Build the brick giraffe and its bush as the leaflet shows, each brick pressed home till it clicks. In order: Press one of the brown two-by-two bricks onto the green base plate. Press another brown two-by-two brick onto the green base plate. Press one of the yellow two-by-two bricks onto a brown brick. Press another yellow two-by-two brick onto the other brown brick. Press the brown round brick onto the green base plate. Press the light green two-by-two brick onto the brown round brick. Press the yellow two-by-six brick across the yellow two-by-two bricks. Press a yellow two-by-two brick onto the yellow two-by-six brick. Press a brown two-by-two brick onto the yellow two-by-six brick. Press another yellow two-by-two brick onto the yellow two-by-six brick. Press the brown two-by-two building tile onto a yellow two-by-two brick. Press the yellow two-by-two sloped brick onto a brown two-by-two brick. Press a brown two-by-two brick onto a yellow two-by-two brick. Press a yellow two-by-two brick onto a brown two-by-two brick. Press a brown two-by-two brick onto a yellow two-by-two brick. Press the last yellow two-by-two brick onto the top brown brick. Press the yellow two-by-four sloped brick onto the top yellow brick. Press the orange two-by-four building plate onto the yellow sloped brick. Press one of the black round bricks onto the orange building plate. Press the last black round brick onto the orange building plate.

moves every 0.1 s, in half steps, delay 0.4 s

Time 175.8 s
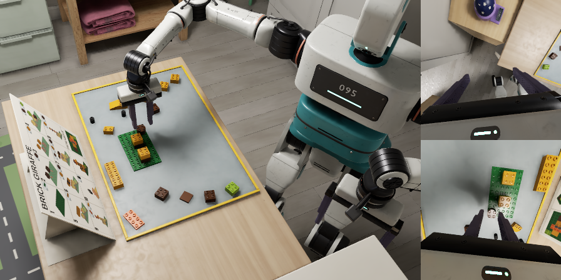C551 R464786495500600500409500459042e505710557 L596733370500600500418500558128e669684374

R580512442499538498500
R580512442499538498500
R580512442499538498500e478488450 Le500500500
R580510442499538498500
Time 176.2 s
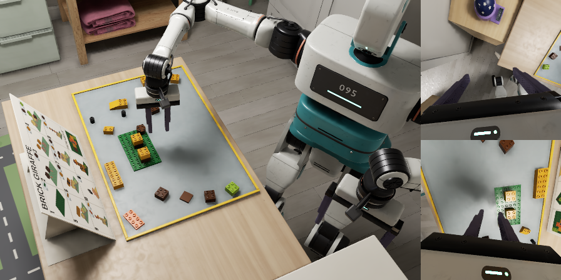C551 R482782482499600500401500487042e503709553 L596733369500600500418500558128e669684374

R580510442500538500500
R581512444500538500500
R580512442497540499500
R580510442497540499500e489494418
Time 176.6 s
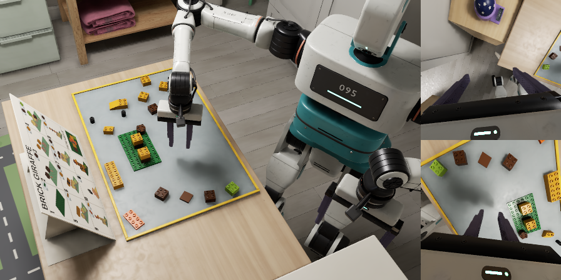C551 R500784469500600501401500516042e498707541 L596733370500600500418500558128e669684374

R579510444499538498500e495494408
R573510446500534500500e497496415
R565512453498532501500
R551510463499526498500
